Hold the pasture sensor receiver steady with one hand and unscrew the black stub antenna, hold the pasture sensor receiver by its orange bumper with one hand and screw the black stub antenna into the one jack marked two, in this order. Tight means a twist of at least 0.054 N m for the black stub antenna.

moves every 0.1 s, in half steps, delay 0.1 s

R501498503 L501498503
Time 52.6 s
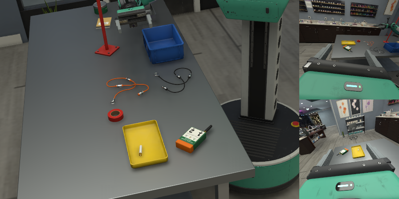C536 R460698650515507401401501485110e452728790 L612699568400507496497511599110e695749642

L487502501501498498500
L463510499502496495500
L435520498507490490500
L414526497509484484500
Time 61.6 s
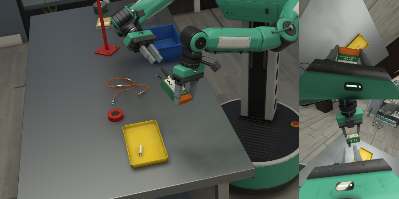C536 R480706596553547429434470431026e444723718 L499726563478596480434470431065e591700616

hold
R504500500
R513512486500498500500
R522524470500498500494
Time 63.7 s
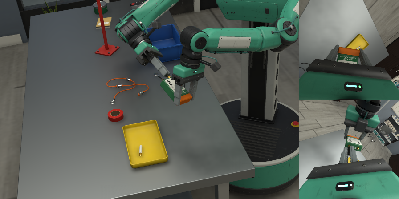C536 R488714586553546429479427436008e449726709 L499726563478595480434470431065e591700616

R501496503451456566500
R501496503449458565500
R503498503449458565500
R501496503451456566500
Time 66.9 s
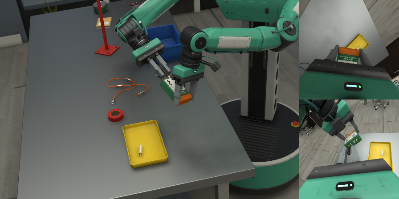C536 R487714586554546430416533458015e449726709 L499726563478596480434470431065e591700616

R502498501558550423500
R504498502559550421500
R504498502561552422500e508506492
R504496502560552424500
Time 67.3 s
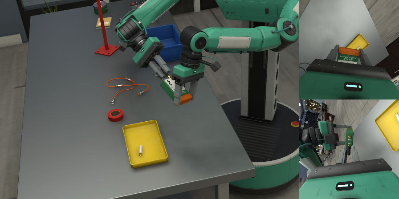C536 R487714586554546430447584513015e449727709 L499726563478596480434470431065e591700616

R504498502560550424500
R504498502558550423500
R504498500558552423500
R504498500560552424500
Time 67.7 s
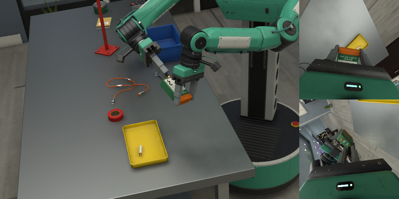C536 R487714586554546429512579560015e450727709 L499726563478596480434470431065e591700616

R502498501560552424500
R502498501558552423500
R504500502558550423500
R504500500558550423500
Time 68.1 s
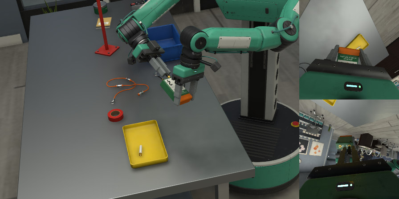C536 R487714586553546429570523567015e450728709 L499726563478596480434470431065e591700616

R503498499546540440500
R504496502524520471500
R504496502
hold
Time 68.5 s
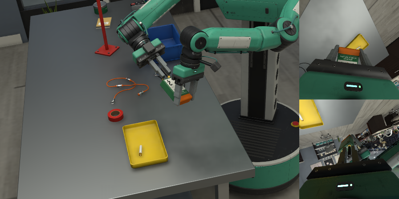C536 R488714586553546429584479550015e450728708 L499726563478596480434470431065e591700616

R502498501500500500485
hold
hold
hold
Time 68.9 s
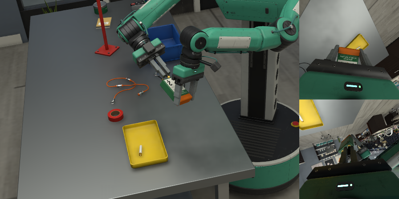C536 R487714586553546429584479550009e450728708 L499726563478595480434470431065e591700616

R504498502486488518500
R504498502461468548500e504504495
R504498502447454570500
R502496501442450577500
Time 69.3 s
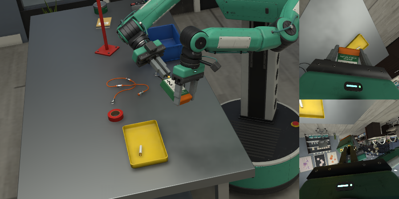C536 R488714586554546429572518567009e450728708 L499726563478596480434470431065e591700616

R502496501440450576500
R504498502440450576500
R504498502441450579500
R504496502441450579500
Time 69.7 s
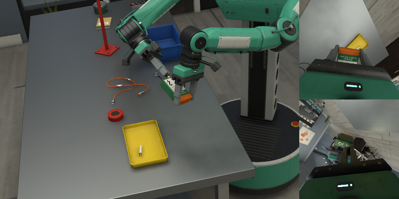C536 R488714586554546429517576563009e450727709 L499726563478596481434470431065e591700616

R504498502442448577500
R504498502442448577500
R502498501440450576500
R504496502440450576500
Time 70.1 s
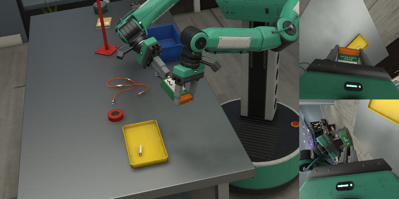C536 R488714586554546430451585518009e449726709 L499726563478596481434471431065e591700616

R504498502441448579500
R504496502441448579500
R502498501442450577500
R502498501442450577500e505504494
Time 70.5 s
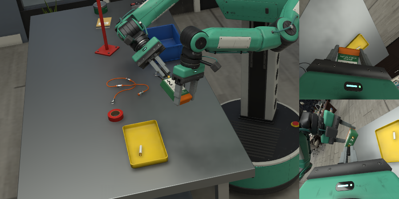C536 R488714586554546430416539462009e449726709 L499726563477596481434470431065e591700616

R502498501442448577500
R504498502442448577500
R504498502439450578500
R504498502439450578500
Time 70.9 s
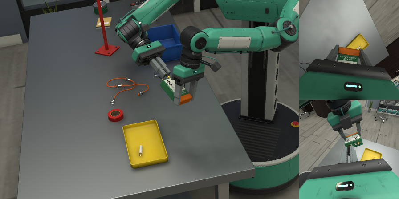C536 R488714586554546429436468430009e449726709 L499726563478595481434470431065e591700616

R502498501442450577500
R502496501442450577500
R501496503441450579500
R501496503441450579500
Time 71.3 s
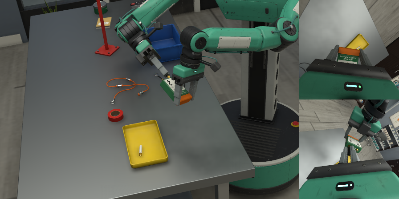C536 R487714586554546429497418444009e448725709 L499726563477595481434470431065e591700616

R501496503441450579500
R501498503442450577500
R501498503442450577500
R501496503441450579500
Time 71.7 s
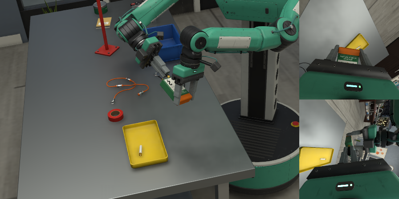C536 R487714586554546429560420493009e448725710 L499726563478595481434470431065e591700616

R500496504454460560500
R501496503478482530500
hold
hold
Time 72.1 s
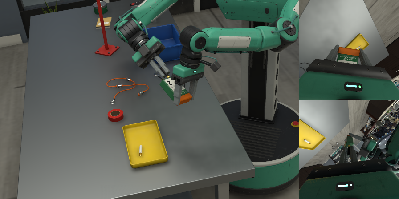C536 R487714586554546429578441521009e448725710 L499726563477595481434470431065e591700616

hold
R501498503500500500510
R501498503500500500507
hold
hold
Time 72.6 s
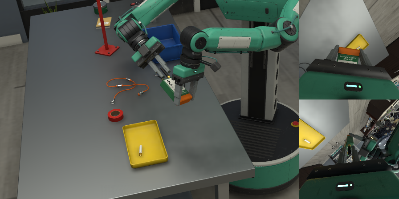C536 R487714586554546429578441521016e448725710 L499726563478596480434471431065e591700616

R504498502514512484500
R504498502536532453500
R504496502553546430500
R503496503558550423500e508506492
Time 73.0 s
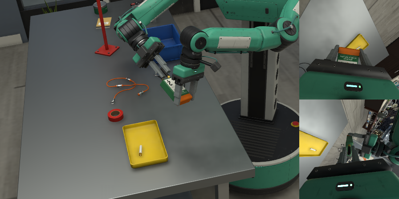C536 R487714586554546429557418490016e448725710 L499726563478596480434470431065e591700616

R502496501560552424500
R504498502560552424500
R504498502558552423500
R504498502558550423500
